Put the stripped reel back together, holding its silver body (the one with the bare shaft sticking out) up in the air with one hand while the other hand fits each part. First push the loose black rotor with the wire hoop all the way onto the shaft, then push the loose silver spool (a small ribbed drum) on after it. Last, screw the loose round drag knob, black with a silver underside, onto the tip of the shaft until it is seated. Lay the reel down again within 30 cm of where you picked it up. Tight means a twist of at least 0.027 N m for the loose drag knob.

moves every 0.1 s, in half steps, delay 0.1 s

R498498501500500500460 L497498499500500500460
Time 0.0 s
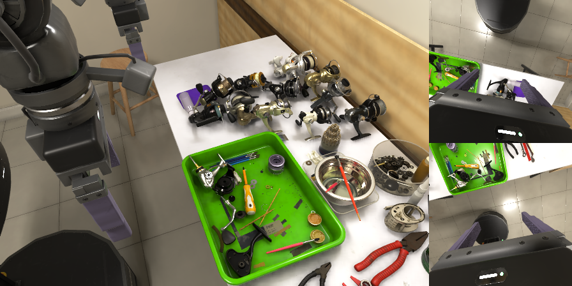C546 R464585311500600500533500406110e383512285 L452597410500600500467500594110e368521401

R518522517500502500460 L496508493489488498460
R549560542500506500460 L491522482470470494460
R570582562500510500460 L490530478457458493500
R573586564499510498460 L489530476453456495460
R572588562501510497460 L488526474453456498460
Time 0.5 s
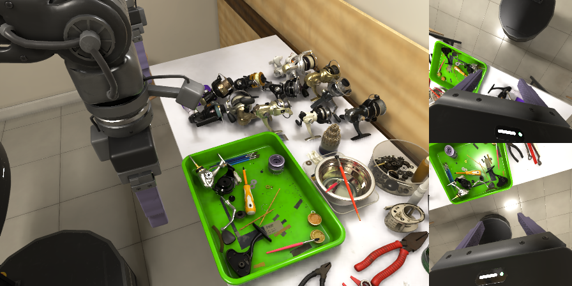C546 R476599321499600500528500404085e393515297 L451602406506597478446522581090e365520405

R574588561501510497460 L490526473451458499460
R575586563501510497460 L490526473449460503463
R576588565502510496460 L489526476448460508500
R571586561502510496466 L489524476447462511500
R565584555502510499500 L489524476447466514500
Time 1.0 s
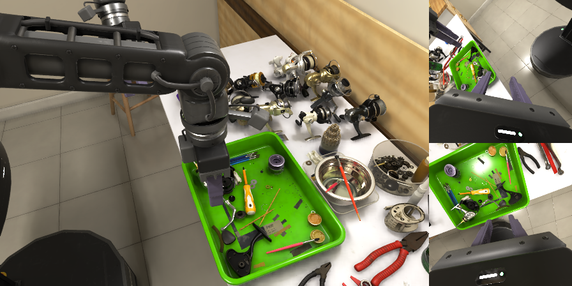C546 R496623338499600499519499402040e415535315 L449610400519578441420548537045e361521416

R554582546502508499500 L486522476446470516500
R541578533502504496500 L487522477444472517500
R526570521502502496500 L487522477444476520500
R513566513 L487522480445478522500e527556552
R505548504501502497500 L487522480444482525500e519566564
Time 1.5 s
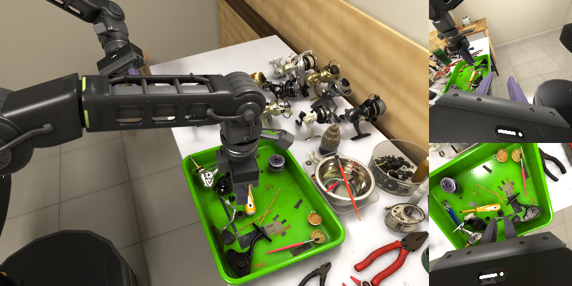C546 R508645347499600500514500401019e428562322 L446617393528545415408539490040e366529425

R500520500 L485522481443486526500e514580572
L486520483443490526500e509592575
L486520483443492526500e502600573
L490514488457494519500e500578550
Le499536520
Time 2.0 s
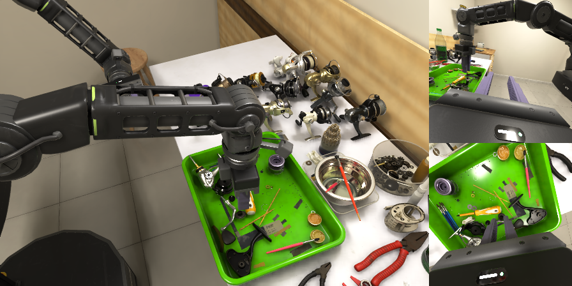C546 R508650348500600500513500401019e429566323 L442623389533503405405503468040e369551444

hold
L498498497500500500500
hold
hold
hold
R495496496
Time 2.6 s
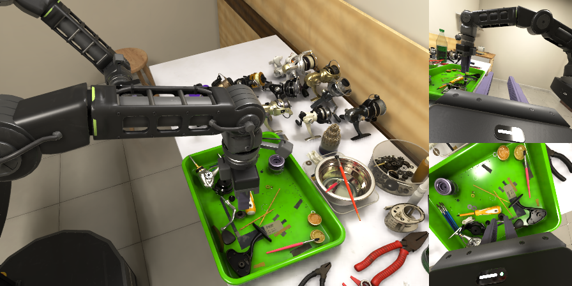C546 R508650348500600500513500401019e429566323 L442623388533500406406500467040e368556447

L498498497
hold
hold
R497502499
R496518498
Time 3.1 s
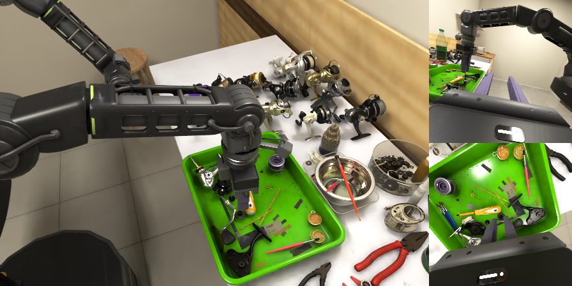C546 R508649347500600500513500401019e428565323 L442623388533500406406500467040e368555447

R492536496
R492538496
R495532496
R496524498
R496518498
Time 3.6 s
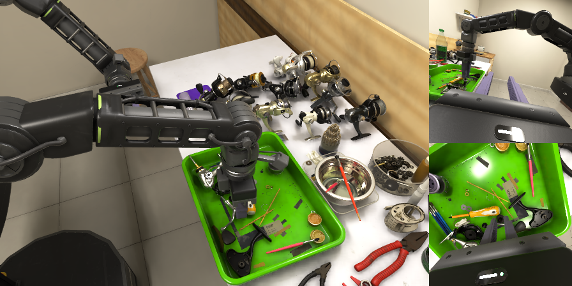C546 R507658347500600500513500401019e429567323 L442623388533500406406500467040e368555447

R496514498
R499512498
R499508498
R497502499
hold
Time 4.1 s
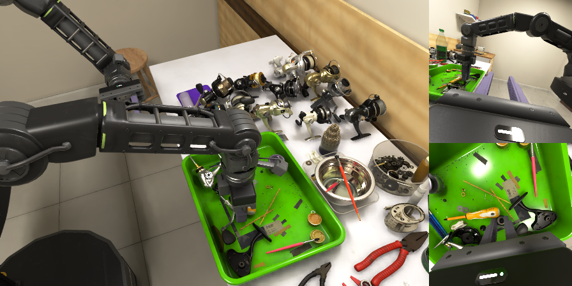C546 R507662347500600500513500401019e429569323 L442623388533500406406500467040e368555447

hold
R499498498500500500481
hold
hold
hold
hold
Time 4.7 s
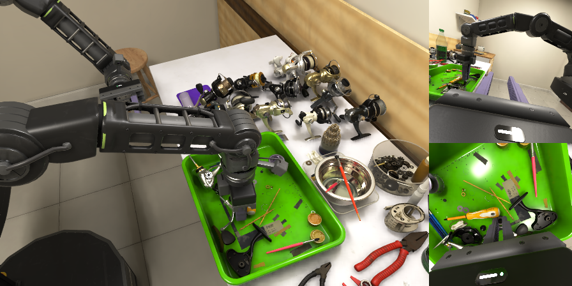C546 R507662347500600500513500401011e429569323 L442623388533500406406500467040e368555447

hold
hold
hold
R497462499
R497426499
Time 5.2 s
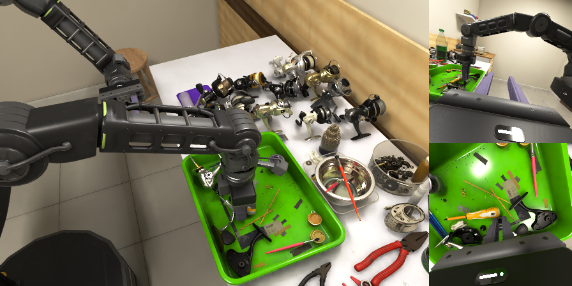C546 R507662347500600500513500401010e429569323 L442623388533500406406500467040e368555447

R491416501504500502500
R485426503508498504500
R472438512516496506500
R456450520528496510500
R439462528540496514500e486440454
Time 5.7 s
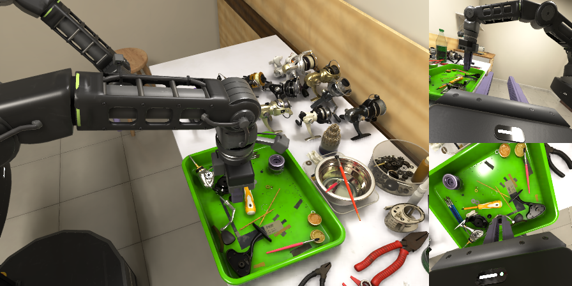C546 R504643349498600507515507401010e426556320 L442623388533500406406500467040e368555447

R427472534552494516500e488446441
R418478540557492517500
R417478541560492518500
R415476542563494519500
R414476540564494518500
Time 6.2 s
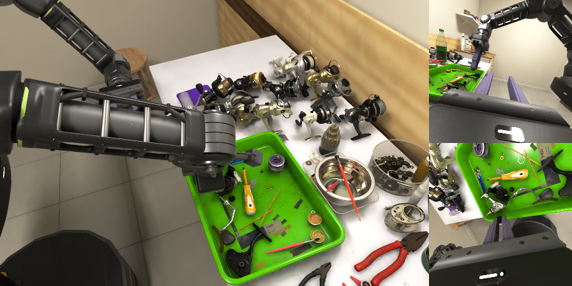C546 R484635358483585550516553416010e422541303 L442623388533500406406500467040e368556447

R414474537563494516500
R416472536563494516500
R418472535563496516500
R417472533563496516500 L497500499
R417472531565498515500e527568446
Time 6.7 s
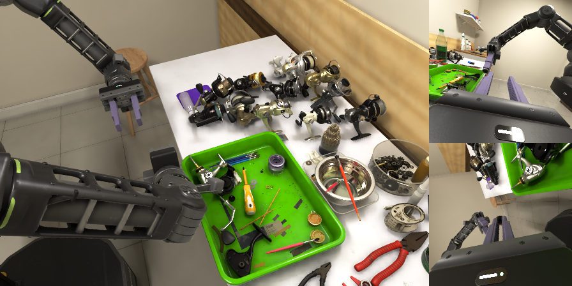C546 R461628369470540587508592461010e424544286 L442623388533500406406500467040e368555447

R425474528559500514500e526584437
R455482515537500509500e515562457
R485492503514500503500
hold
hold
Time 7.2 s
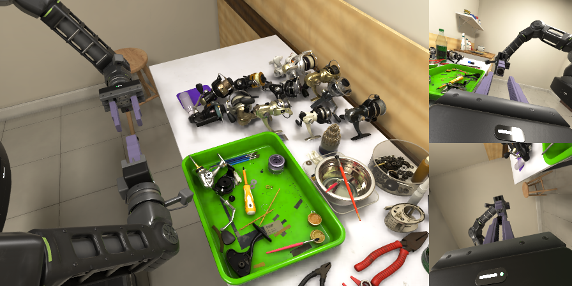C546 R447623375467500594500600500010e428558274 L442623388533500406406500467040e368556447

hold
hold
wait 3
L508498476e499508506
L515498454e498516511
L517498453e498518511
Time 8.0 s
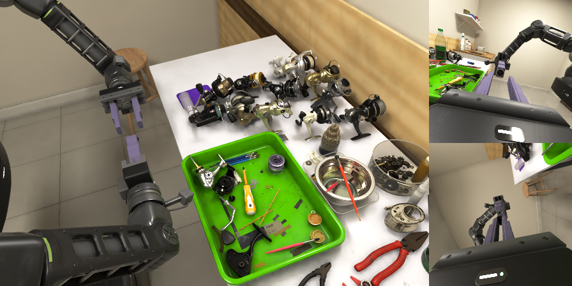C546 R447623375467500594500600500010e428558274 L444623384533500406406500467040e368556447

L514496460e504512502
L510498467
L507498474
hold
L501498497
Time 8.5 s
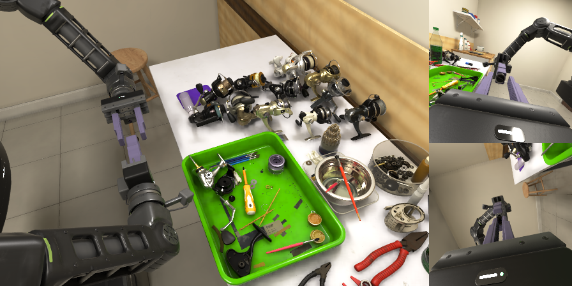C546 R447623375467500594500600500010e428558274 L447623375533500406406500467040e369559448

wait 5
L498498501
hold
hold
hold
L497498499500500500460
hold
hold
hold
hold
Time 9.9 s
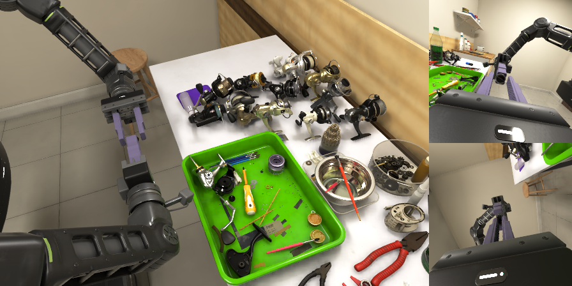C546 R447623375467500594500600500010e428558274 L447623376533500406406500467032e369559448

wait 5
R498498501500500500527
hold
hold
hold
hold
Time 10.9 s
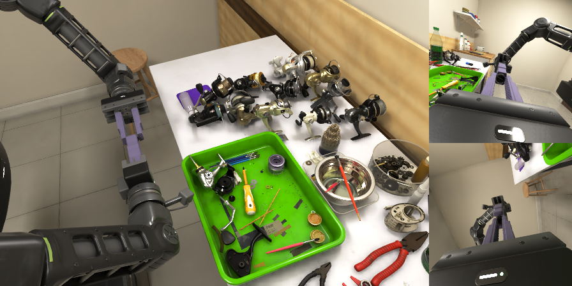C546 R447623375467500594500600500016e428558274 L447623376533500406406500467025e369559448

hold
R499500498
hold
hold
R497498499
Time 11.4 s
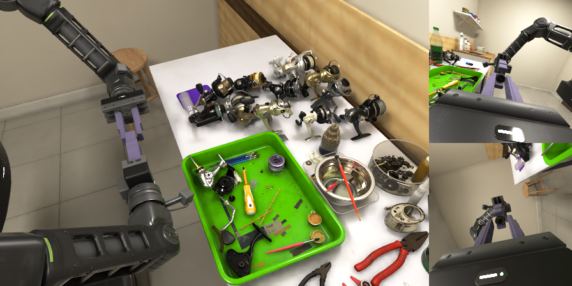C546 R447623375467500594500600500037e428558274 L447623376533500406406500467025e369559448

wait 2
R521504477490498492500e494494487 L499504520514502488500
R543512457476498485500e487480484 L499510539526504478500
R554516462464498478500 L503514537536506471500
R558522479458498473500 L509516525543506467500
R561522491451496470500 L515518516548510464500
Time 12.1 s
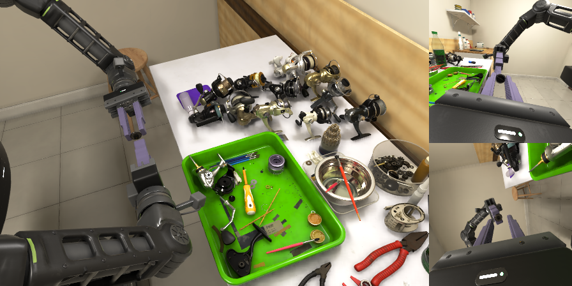C546 R455626369467519593510598484037e426554273 L448625382532512406406519471025e368555447

R563524497449494469500 L519520511550514463500
R565524500447492468500 L520518513550516463500
R565522498446492469500 L520518513548520464500
R565520498444492470500 L520518513547524466500
R566520495444490470500 L520518513547526466500
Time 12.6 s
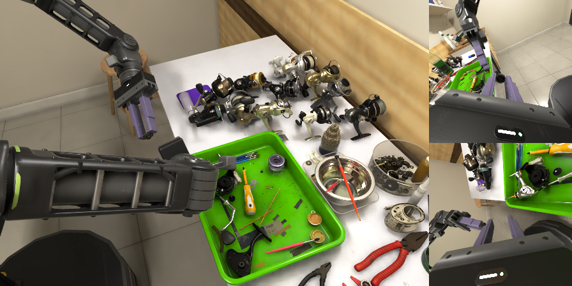C546 R473632367474567570538573443037e424544289 L453630386529542414419558502025e369547442

R566520495445488471500 L519518514548528468500
R565520493444488473500 L519516514548532471500
R560520494446488476500 L519516514545534473500
R554522498451490477500 L519516514544536476500
R541530504459492481500 L519516514545540477500
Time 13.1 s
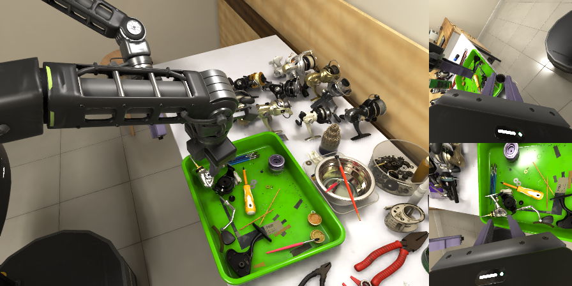C546 R492638366490596525558526423037e425548313 L459635390522569431446568550025e373542434

R525536510471492488500 L517516515544544480500
R510544515481496493500 L517516515541544482500
R499546517491498497500 L519514514541546485500
R495530511 L517514515540548488500
L518514517539548491500
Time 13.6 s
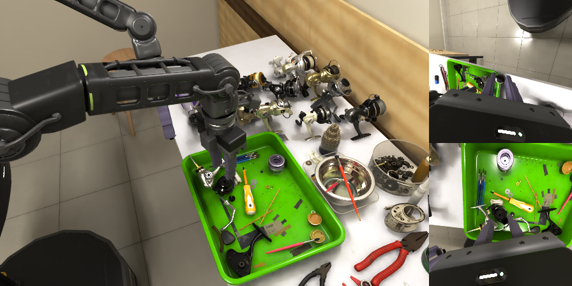C546 R498649369499600500564500423037e426565329 L465641395512590459493542590025e381541422

L517512515539550494500
R497498499 L517512515537552497500
L517516515533550500500
L515520516530544502500
L512526511526536502500
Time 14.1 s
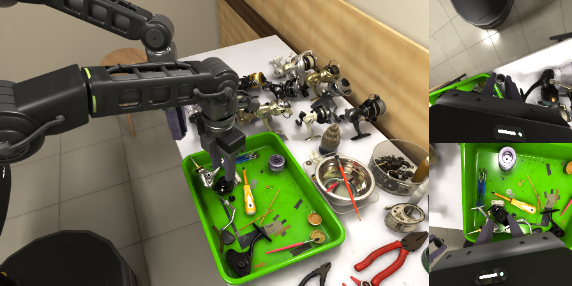C546 R498649369500600500564500423037e426565329 L470645399503599485535513593025e389546412

L508536509518526502500
L503548505510516501500
L501550502504508499500
L498532501
L498510501502500499500
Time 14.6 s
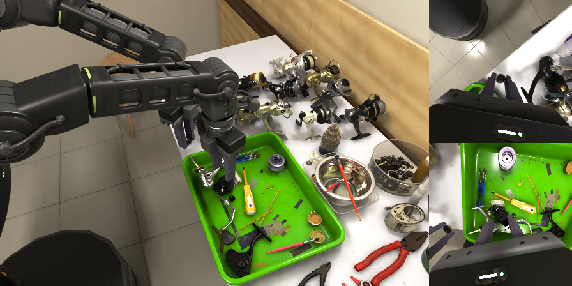C546 R498649369500600500564500423037e426565329 L473656401500600499555501583025e395554407

hold
hold
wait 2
R496498498
hold
hold
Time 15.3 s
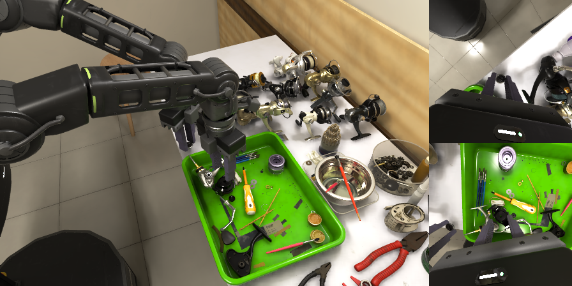C546 R498649369499600500564500423037e426564329 L473657401500600500555500583025e395555406

R496498501
hold
hold
R499520498 L497510499
R502540499 L497522499
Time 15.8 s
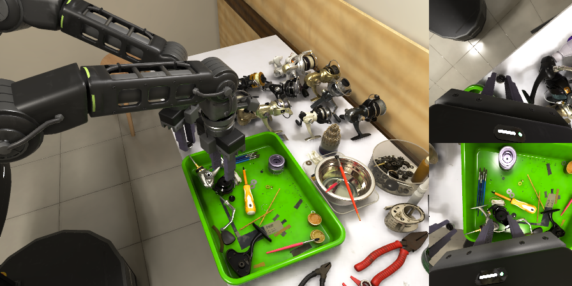C546 R498650370500600500564500423037e425564329 L473657401500600500555500583025e395555406

R502542499 L499524498
R498534501 L500518500
R497526499 L497514499
R497520499 L497512499
R497510499 L497506499
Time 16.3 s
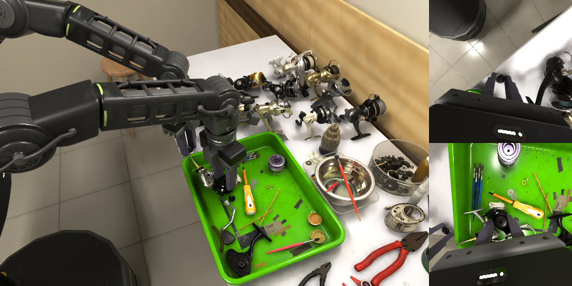C546 R499660370499600500564500423037e427571330 L473663401500600500555500583025e396558406

hold
hold
R499498498499500498463 L497504499500500500520
hold
hold
hold
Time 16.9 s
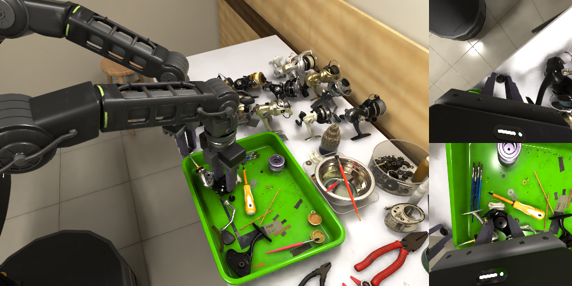C546 R499661370500600500564500423037e427571330 L473663401500600500555500583030e396558406

hold
hold
hold
hold
R497476499 L498478501500500500540
R496452498 L500456500500500500540
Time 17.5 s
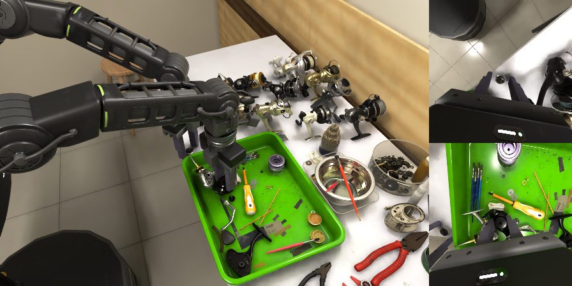C546 R499661370500600500564500423033e427571330 L473664401500600500555500583045e396558406

R497436488500502500500 L499442496499502498540
R495434474501504502500 L502440492497504499540
R497434456501508502500e490448481 L514442481494510499540
R498434439500510500500e488440472 L526448466491516494539
R499438422500512500500 L541460449486524490500
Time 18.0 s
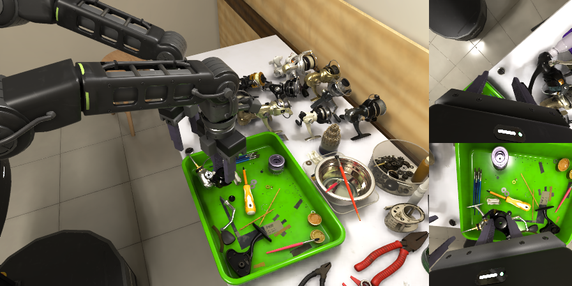C546 R499644362500600500561500420033e424554324 L475648398502600497560502580073e394552406

R499442407498514501500 L551472435482532488500
R500444402498516501500 L552490434481532486500
R499448407498516501500 L549504439482530488500
R499468443 L537518454487524487500
R498488482 L525528469491516489500
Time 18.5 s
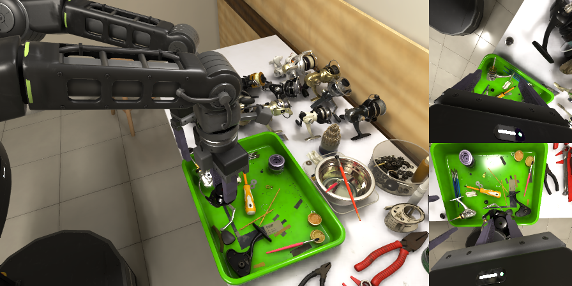C546 R499630340500600500550500413033e421542313 L488644383508598481579505562098e399563403

R497496499500500500500 L513518487
R497498502 L501506494
hold
hold
hold
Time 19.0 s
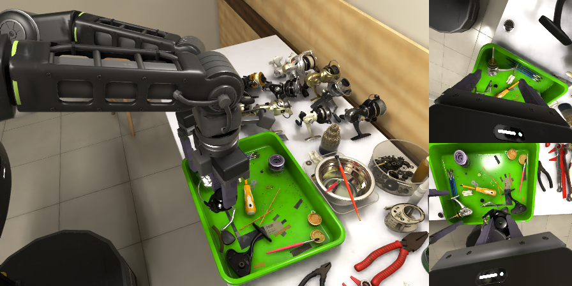C546 R499628338500600500549500413033e420541312 L491648379511597476583504556098e400568401

hold
R498498501
hold
R498498501
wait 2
L499516496
L502534489500502500500
L504540488
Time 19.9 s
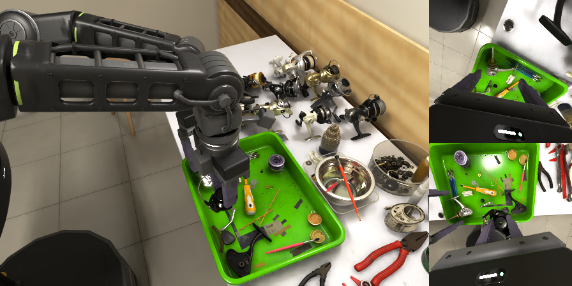C546 R499628338500600500549500413033e420541312 L492650379511597476583504556098e401569401

L502538489
L502532492
L500526493
L499522496
L498516497
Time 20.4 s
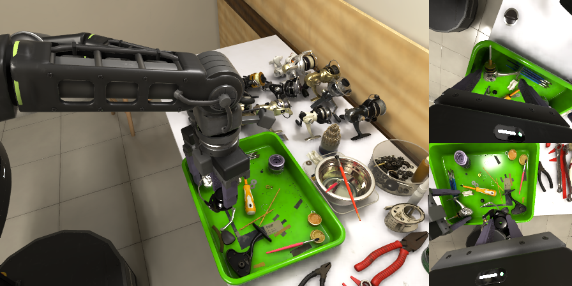C546 R499628338500600500549500413033e420541312 L493660376510597476583505555098e402578397

L498508497
L497500499
hold
hold
hold
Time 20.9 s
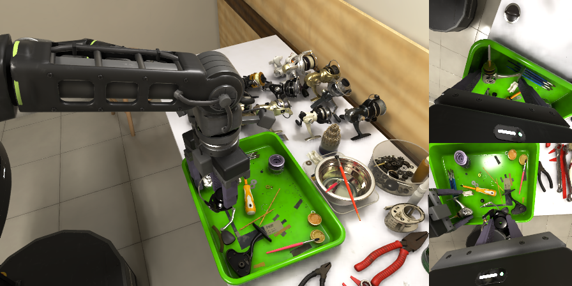C546 R499628338500600500549500413033e420541312 L493662375511597476583504555098e403580396

hold
L494498502
hold
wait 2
L497498499500500500460
L496498501500500500460
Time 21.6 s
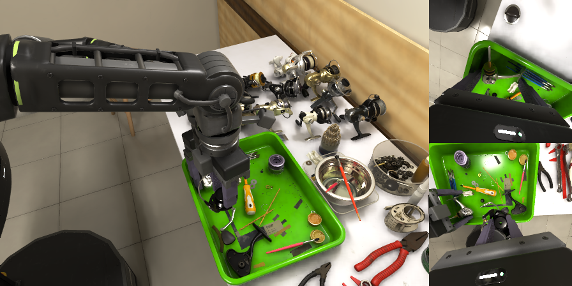C546 R499628338500600500549500413033e420541312 L493662375511597476583504555098e402580397

L496498501500500500460
hold
L497498499500500500460
L497498499499500498490
L496498501499500498490
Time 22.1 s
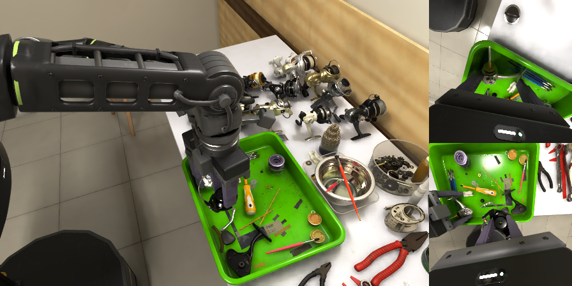C546 R499628338500600500549500413033e420541312 L493662375510597476583505555087e403580396

L496498501500500500490
hold
hold
hold
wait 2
L496472501
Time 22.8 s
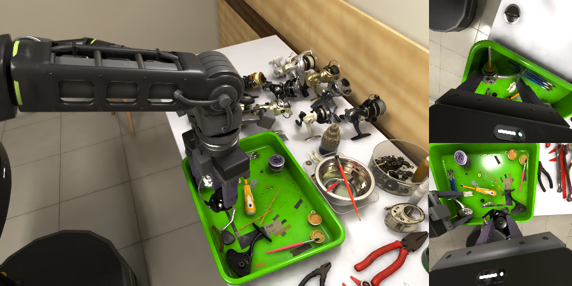C546 R499628338500600500549500413033e420541312 L493662375511596476583504555087e403580397

L496446501
L492434503498496501500
L486434504497490502500
L477438513493480504500
L467446519488468508500
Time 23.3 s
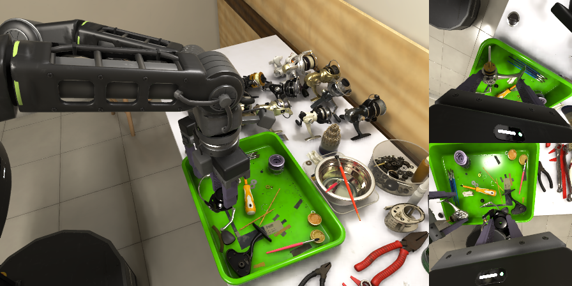C546 R499628338500600500549500413033e420541312 L492650376511596476581505558087e401570399

L457462529482456509500
R494496506500502500500 L448472534479446512500
R472490530502508499500 L443480537477440515500
R449484557502512499500 L442484539476438518500
R439480571502514499500 L440486540475438521500
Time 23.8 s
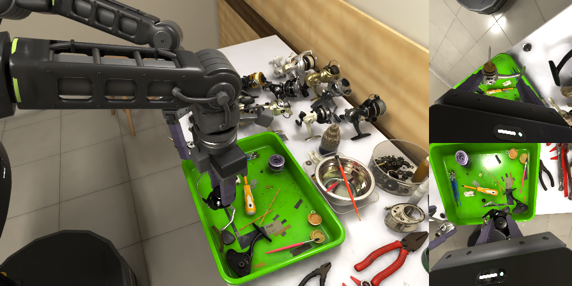C546 R497628341500600501547501412033e419539312 L481640383516593466547523585087e390549415

R439480571502516499500 L441488541475440521500
R441480570504516499500 L442492539474440522500
R441482570504514499500 L442492539472442523500
R441482570503514501500 L442492539470442524500
R439480571503516501500 L442494539470444527500
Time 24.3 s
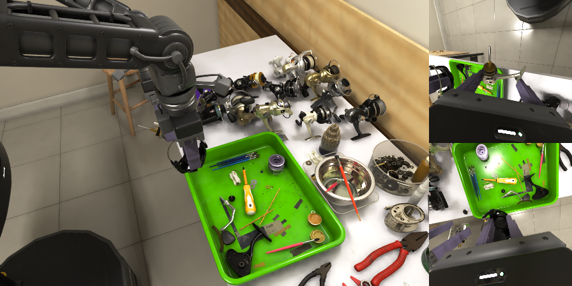C546 R481623361502600503534502406033e409530318 L465638395521587455486549586087e376538426

R441480570504516499500 L442496539471444529500
R440482568504516499500 L443498537471446529500
R440482568503516501500 L443500537469448530500
R440482568503514501500 L443500537469448533500
R441480570506514501500 L442502539467448534500
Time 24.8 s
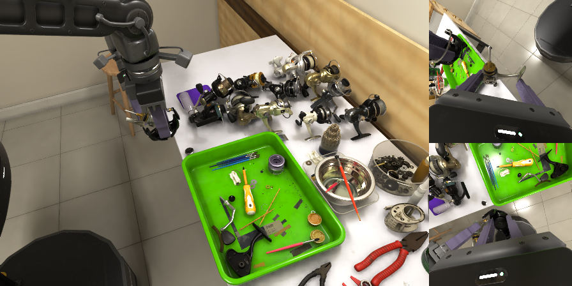C546 R465618380502600505519505402033e400526324 L449637406527578444433557548087e363534434

R440480568506514501500 L443504537467450534500
R441482570503514501500e468500535 L443506537467452536500
R441482570503516501500 L442506536465454538500
R441482567504516499500 L442508539465454538500
R445482562504514499500 L447508535468458535500
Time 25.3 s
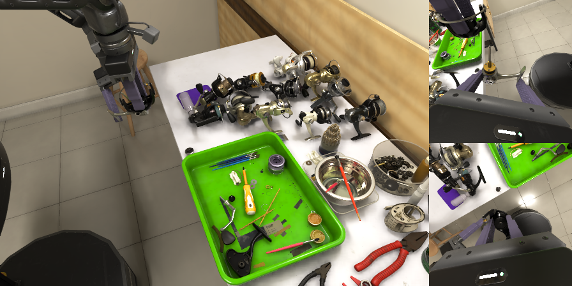C546 R448613401503600508504508400033e392525333 L434639417531568434407535492087e355533439

R465488538503508501500 L467504519481476522500
R488494510 L488500503493492507500
hold
hold
hold
